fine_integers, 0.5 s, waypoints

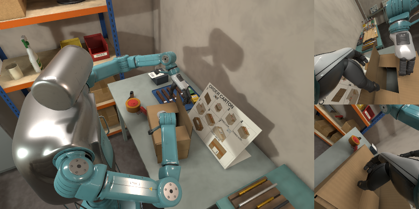R 434 63 991, 17 8 -98, 7 99 10, 40, tips 15 19 124, 21 75 125, 4 75 126. L 535 129 1092, -14 -18 -97, -53 85 -8, 73, tips 15 2 124, 21 -87 125, 4 -86 125. Base. Camera 222 -570 1795, 19 69 -70, 96 -29 -2
43366,6291,99065,1169,29683,1370,4048,1546,1918,12412,2103,7476,12545,385,7456,12558,53454,12941,109188,8007,-28427,1970,7346,1539,172,12400,2098,-8745,12523,432,-8602,12510,0,0,0

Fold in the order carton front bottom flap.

43366,6291,99065,1197,29741,1463,4009,2036,1927,12437,2106,7551,12550,415,7405,12543,53510,12999,109094,7950,-28452,1958,3721,1538,-2157,12369,2095,-7036,12481,435,-7224,12468,-2,0,1
